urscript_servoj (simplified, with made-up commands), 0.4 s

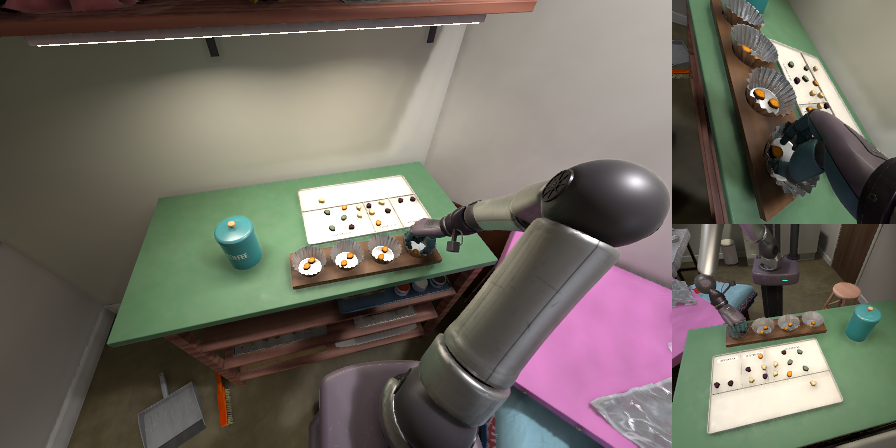R joints 46 39 18 101 37 45 -113, 496 -134 32, 0 0 -100, 59 81 0, 13, tips 15 27 124, 15 67 126, 6 44 74, -10 40 66, -21 39 59. Torso joints 647. Base. Camera 21 149 691, 67 -3 -74, -5 -100 0
servoj([0.7987, 0.6775, 0.3208, 1.7586, 0.6508, 0.7865, -1.9731])
rq_move(220)
set_thumb([0.015, 0.027, 0.124])
set_index([0.015, 0.067, 0.126])
set_middle([0.006, 0.044, 0.074])
set_ring([-0.010, 0.040, 0.066])
set_little([-0.021, 0.039, 0.059])
set_torso([0.647])
set_base([0.000, 0.000, 0.0000])

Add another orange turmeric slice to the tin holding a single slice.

servoj([0.7970, 0.6774, 0.3226, 1.7621, 0.6524, 0.7819, -1.9731])
rq_move(221)
set_base([0.000, 0.000, 0.0001])
